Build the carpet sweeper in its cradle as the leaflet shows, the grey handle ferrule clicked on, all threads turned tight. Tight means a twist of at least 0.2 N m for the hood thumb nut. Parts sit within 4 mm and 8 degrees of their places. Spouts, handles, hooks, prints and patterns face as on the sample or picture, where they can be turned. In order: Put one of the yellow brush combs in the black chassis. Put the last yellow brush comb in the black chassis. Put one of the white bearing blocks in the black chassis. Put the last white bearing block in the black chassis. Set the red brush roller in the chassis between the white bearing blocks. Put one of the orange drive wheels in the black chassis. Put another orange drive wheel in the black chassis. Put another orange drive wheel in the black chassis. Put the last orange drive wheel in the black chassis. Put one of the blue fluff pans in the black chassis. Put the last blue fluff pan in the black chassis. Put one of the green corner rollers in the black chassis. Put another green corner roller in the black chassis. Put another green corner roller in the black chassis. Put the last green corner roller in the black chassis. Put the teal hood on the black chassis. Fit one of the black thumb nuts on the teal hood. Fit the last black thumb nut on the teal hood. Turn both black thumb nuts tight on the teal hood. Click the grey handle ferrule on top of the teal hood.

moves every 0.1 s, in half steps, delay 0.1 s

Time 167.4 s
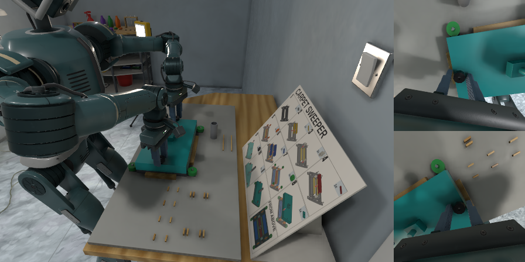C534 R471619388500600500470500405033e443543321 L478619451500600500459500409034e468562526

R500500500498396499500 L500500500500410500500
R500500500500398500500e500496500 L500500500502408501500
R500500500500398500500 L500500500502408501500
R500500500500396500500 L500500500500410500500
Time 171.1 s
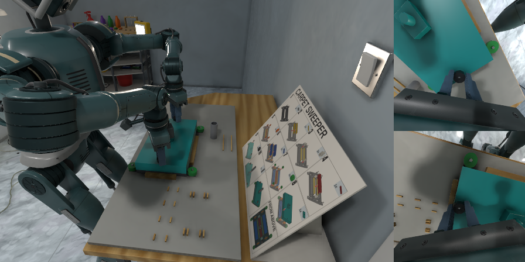C534 R471620388501600500476500597025e443542322 L478619451500600500451500587026e469559526

R498500499502588501500 L502502501500582500500
R498500499502580501500 L502502501500578500500
R498500499502572501500 L500502500500572500500
R500500500502554501500 L500502500500554500500
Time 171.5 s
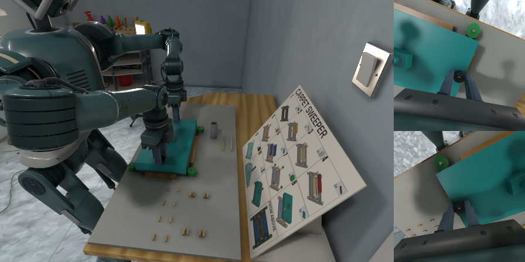C534 R471620388500600500539500592025e443541322 L478620451500600500509500600026e469559526

R500500500502528501500 L500500500502528501500
hold
L500500500500500500500
R500500500500504500500
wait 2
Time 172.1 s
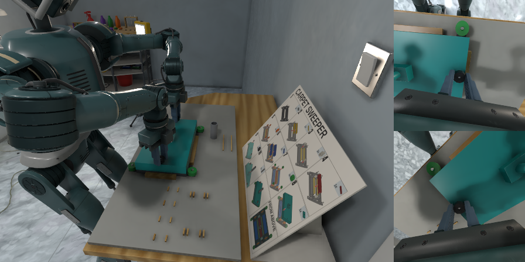C534 R471620388500600500554500584025e443542322 L478620451500600501528499596024e469559526

L500500500500516500500
L500500500500532500500
L500500500500540500500e501494498
L500500500500540500500
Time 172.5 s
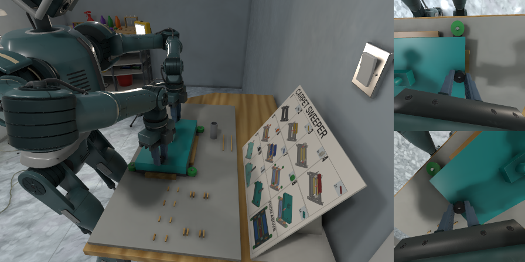C534 R471620388500600500554500584025e443542322 L478620451500600501541500591024e469559526

L500500500500526500500
hold
hold
hold
L498500499500504500500
